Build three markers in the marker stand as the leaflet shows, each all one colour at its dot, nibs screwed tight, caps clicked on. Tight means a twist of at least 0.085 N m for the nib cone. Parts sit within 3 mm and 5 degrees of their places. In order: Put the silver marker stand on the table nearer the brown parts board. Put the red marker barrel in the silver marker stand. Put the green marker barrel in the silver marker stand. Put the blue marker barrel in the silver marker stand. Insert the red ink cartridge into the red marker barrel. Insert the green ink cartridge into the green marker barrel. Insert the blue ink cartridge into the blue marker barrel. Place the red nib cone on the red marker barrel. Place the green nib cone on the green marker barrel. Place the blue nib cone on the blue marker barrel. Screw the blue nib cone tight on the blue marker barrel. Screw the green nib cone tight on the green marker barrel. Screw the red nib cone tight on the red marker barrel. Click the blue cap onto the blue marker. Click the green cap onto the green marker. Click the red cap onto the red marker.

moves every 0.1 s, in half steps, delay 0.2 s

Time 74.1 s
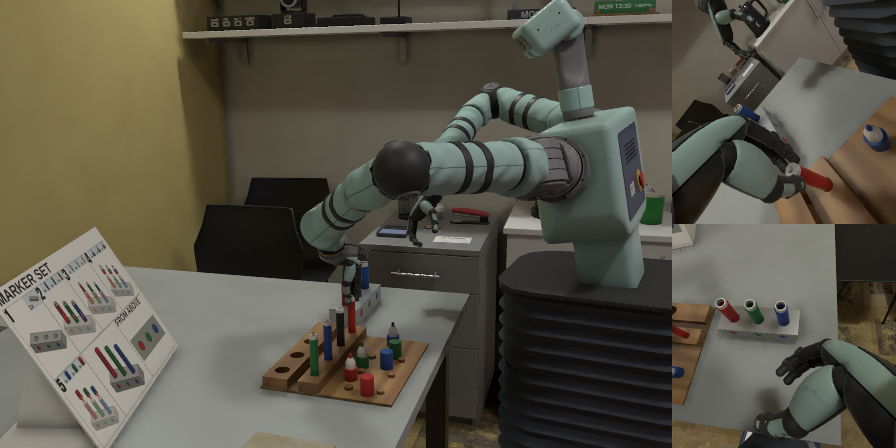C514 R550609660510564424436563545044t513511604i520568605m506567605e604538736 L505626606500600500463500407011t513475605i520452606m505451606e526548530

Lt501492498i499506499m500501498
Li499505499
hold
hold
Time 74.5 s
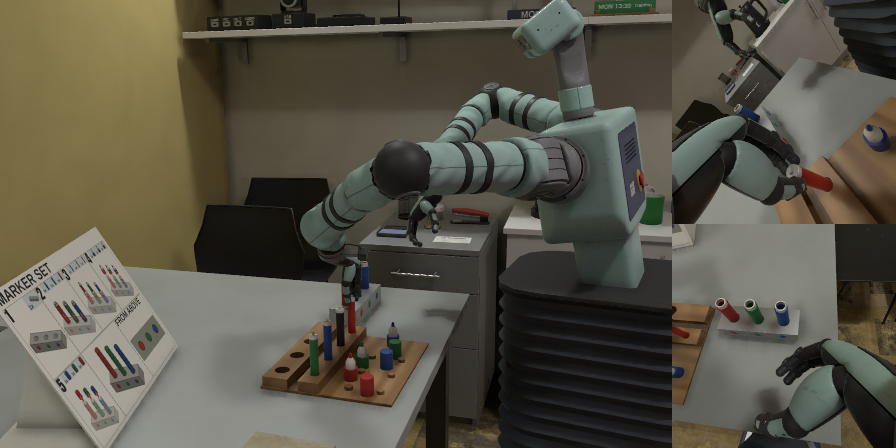C514 R549609660510564424437563545044t513511604i520568605m506567605e604538736 L504627606500600500463500407010t513476604i520453606m505453605e526548530

L504496502
L504488502m500502500e496494507
L502476501e500484504
L503468499e504486497
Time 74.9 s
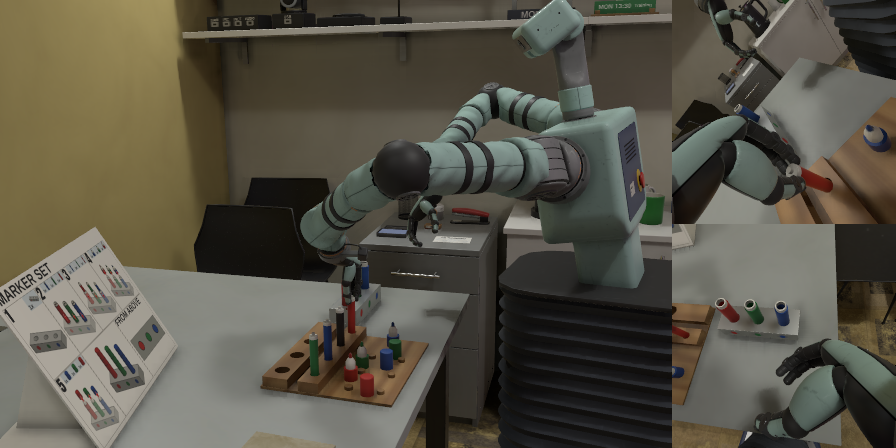C514 R549609660510564424437563545044t513511604i520568605m506567605e604539736 L505626606500600500463500407010t513475604i520453606m505453605e526547530

L503464499
L502450508
L500424521500498500500
L500416541
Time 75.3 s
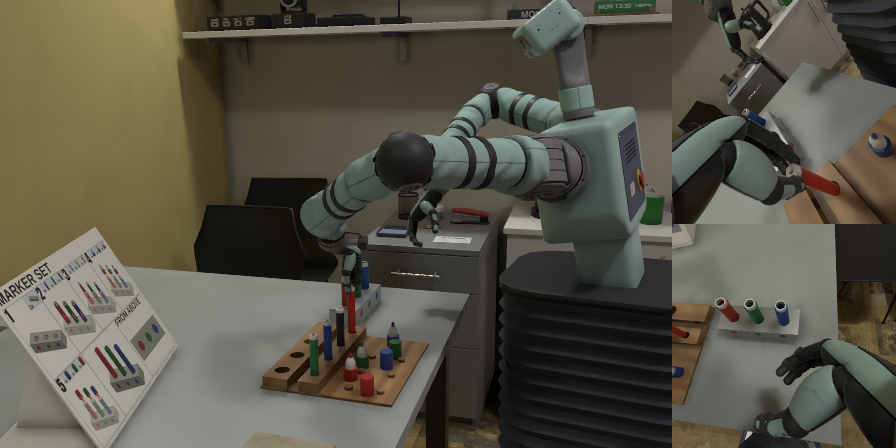C514 R550609660510564424437563545044t513511604i520568605m506567605e604538736 L505618607500600500463500407010t513475604i520453606m506453605e527543529

L499424568500498500500
L498442588
L496460598500496500500
L497478594i499505499
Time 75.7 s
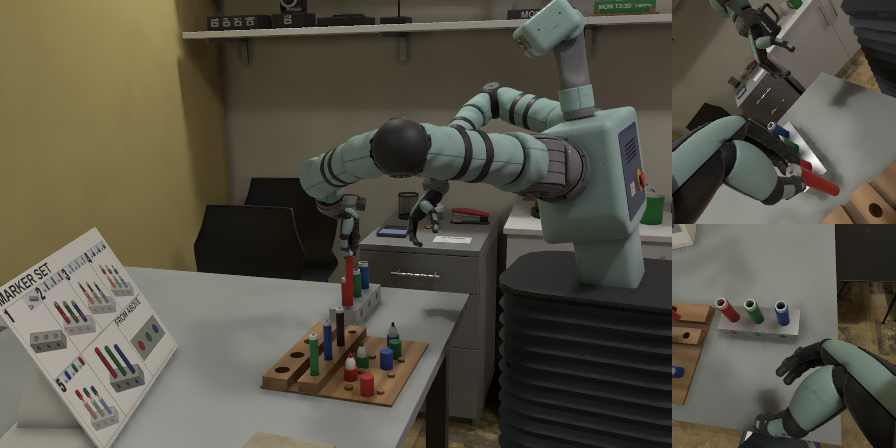C514 R550609660510564424436563545044t513511604i520568605m506567605e604538736 L504602620500600499464499407010t513475604i520453606m506453605e523539537

L499494581502496501500t501493499
L502500556t501492498i499506498
L503500524m500503499
hold
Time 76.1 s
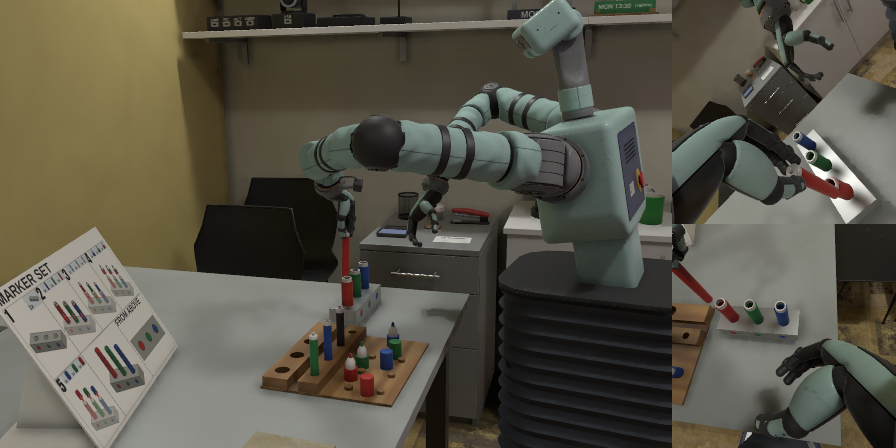C514 R549609660510564424437563545044t513511604i520568605m506567605e604538736 L503600638501600499467499406009t513475605i520453606m506453606e517539550

hold
hold
hold
L501502498503500499500
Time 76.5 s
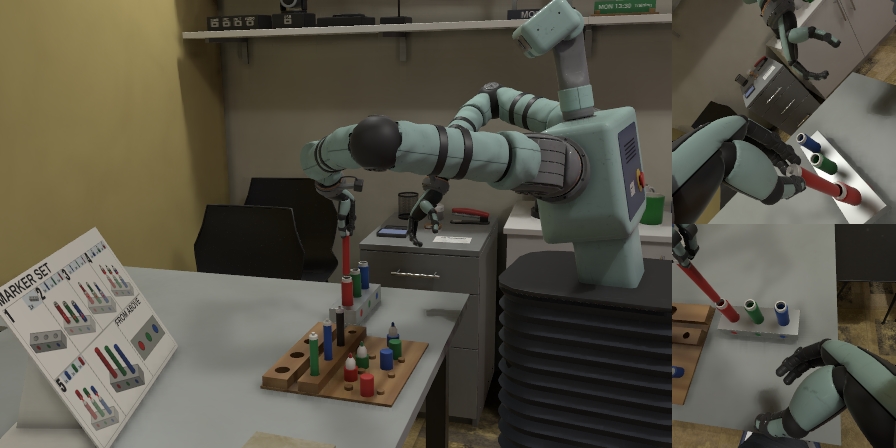C514 R550609660510564424436563545044t513511604i520568605m506567605e604538736 L503600639500600500467500406009t512475604i521453606m506453606e517540551

L501506498505500496500
hold
hold
hold
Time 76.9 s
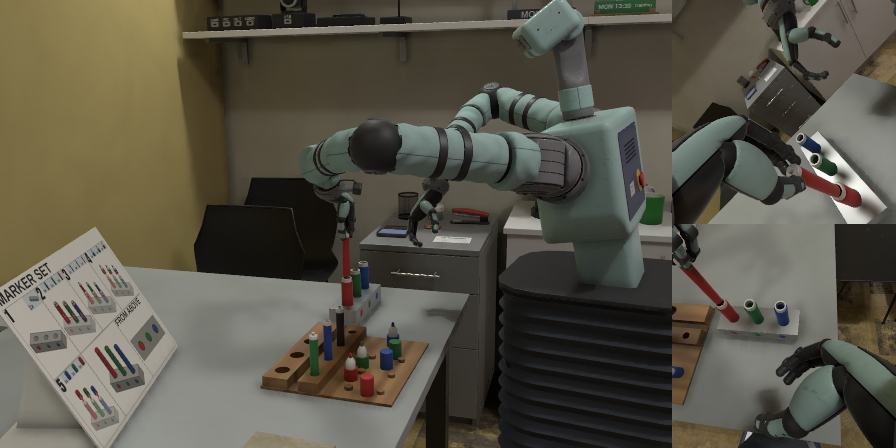C514 R550609660510564424437563545044t513511604i520568605m506567605e604538736 L503601639502600502467502406009t512475604i521453606m506453606e517541550

hold
hold
L502498501
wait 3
L504496502
L504496505
hold
hold
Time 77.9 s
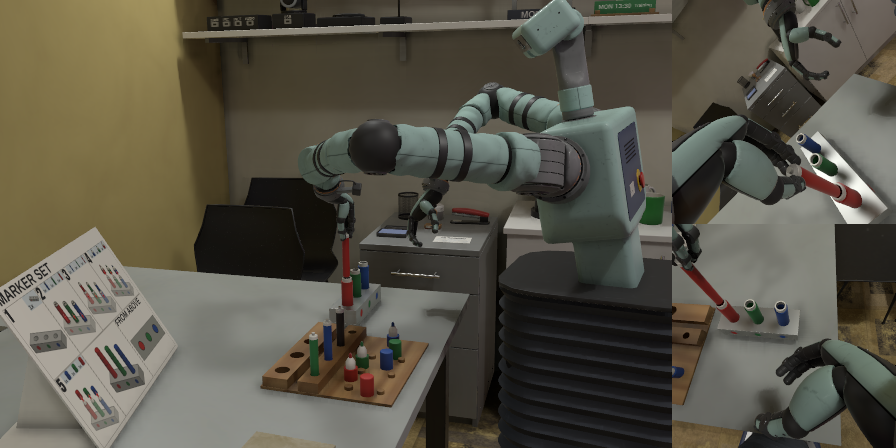C514 R550609660510564424436563545044t513511604i520568605m506567605e604538736 L503601639502600502467502406009t512475604i521453606m506453606e517541551

L503496499
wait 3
L504496497
L502496496
hold
hold
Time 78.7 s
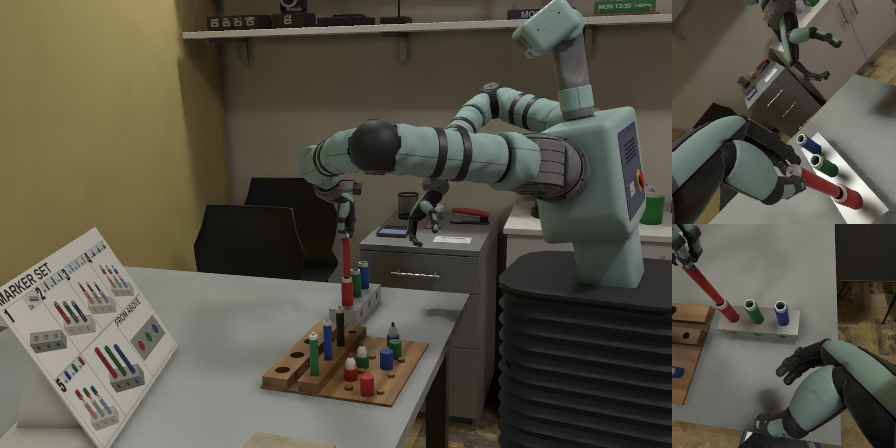C514 R550609660510564424436563545044t513511604i520568605m506567605e604538736 L503601639502600502467502406009t512475604i521453606m506453606e517541551

hold
L503500499t502493499
L504506497
L504508497
L503506499
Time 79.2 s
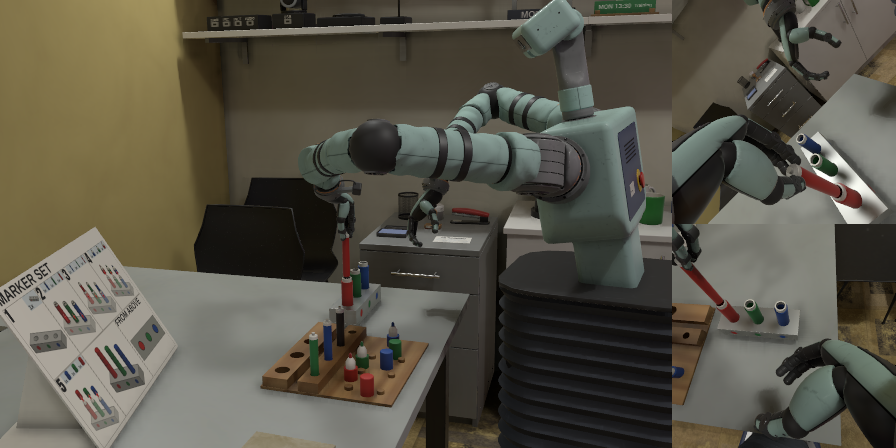C514 R550609660510564424436563545044t513511604i520568605m506567605e604538736 L503602639502600502467502406009t513475605i521453606m506453606e517541550

hold
hold
Lt502492498m499501499
hold
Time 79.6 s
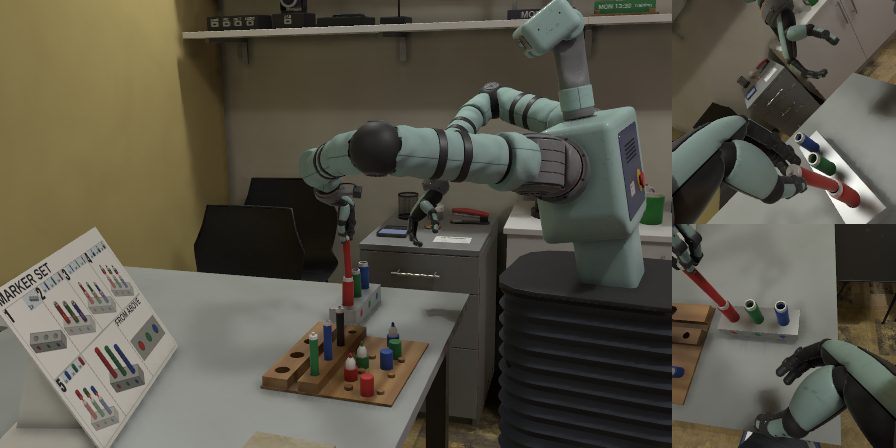C514 R550609660510564424436563545044t513511604i520568605m506567605e604538736 L503603639502600502467503406009t513476605i521454606m506454605e517542550

L503500499
L503490499
L503482499
L504484502t501493498m501500500
Lt501494498i499504498
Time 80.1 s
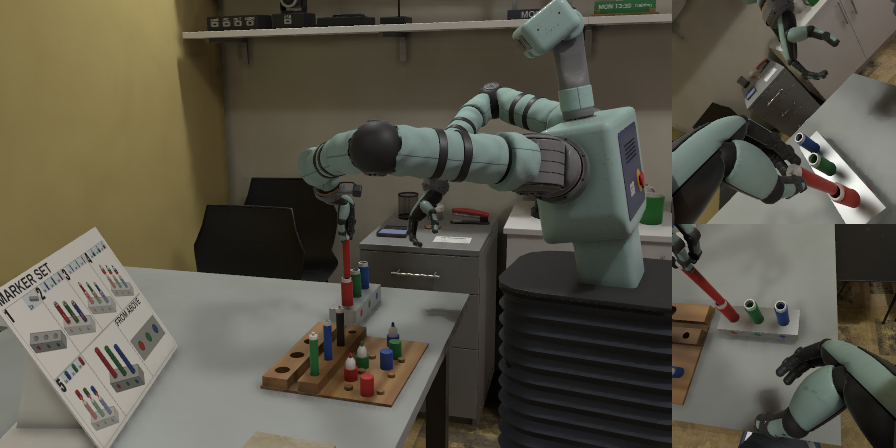C514 R549609660510564424437563545044t513511604i520568605m506567605e604538736 L503601639502600502467502406009t513475605i521454606m505454605e517541550

L503496499
Lt501494499
hold
hold
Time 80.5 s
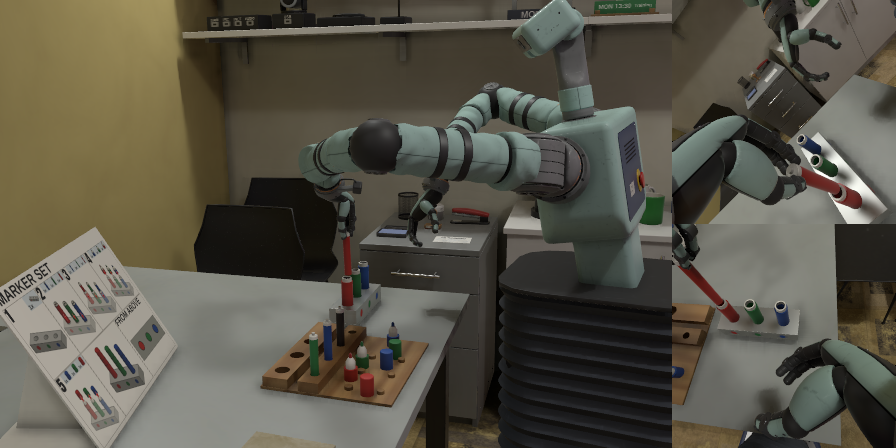C514 R550609660510564424436563545044t513511604i520568605m506567605e604538736 L503601639502600502467502406010t513475604i521453605m506453605e517541550

L502498501498500504500
L504500502496500507500
L504500502497500505500
L502500501
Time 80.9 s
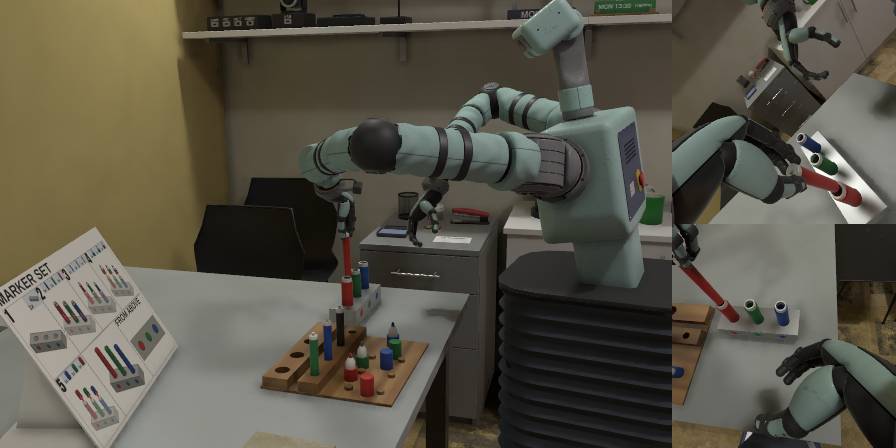C514 R549609660510564424437563545044t513511604i520568605m506567605e604538736 L503601639500600500467500406010t513475605i521453605m506453605e517540551

Le498498508
hold
hold
hold
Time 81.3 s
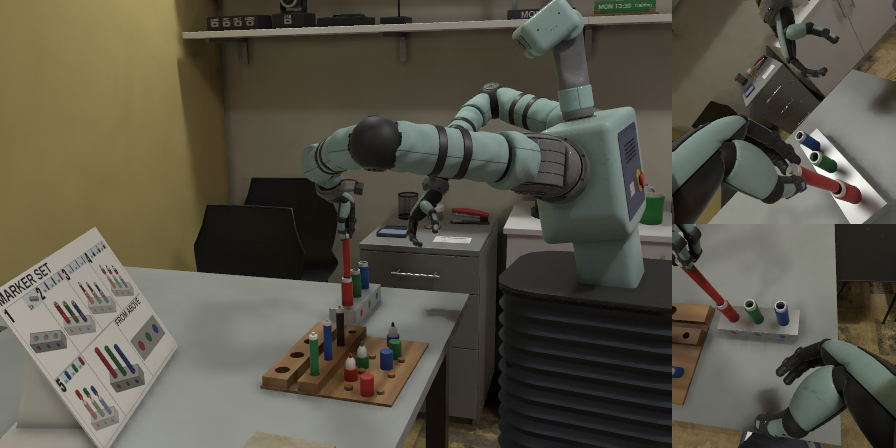C514 R550609660510564424437563545044t513511604i520568605m506567605e604538736 L503601639499600500467500406010t513475605i521453605m506453605e517540551

L504496497
L502496496
L499496497
L501496498
hold
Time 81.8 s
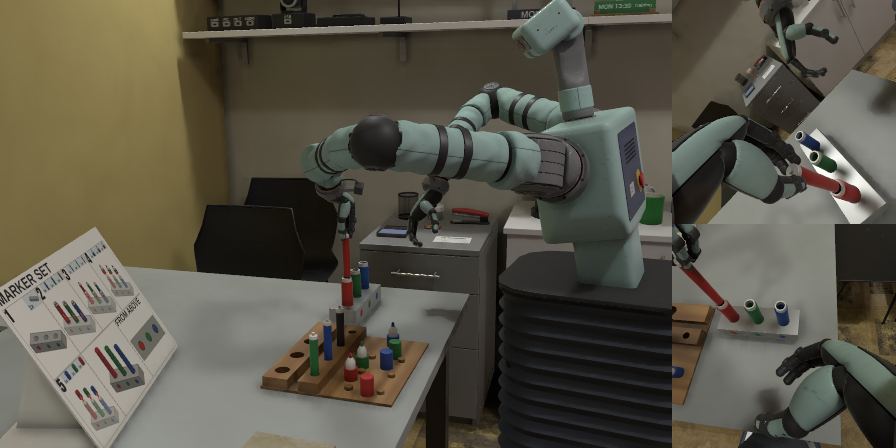C514 R550609660510564424436563545044t513511604i520568605m506567605e604538736 L502601638499600500467500406010t513475605i521453605m506453605e517539551

hold
L502498501
L502500501
L503504499
L503504499
L502502501
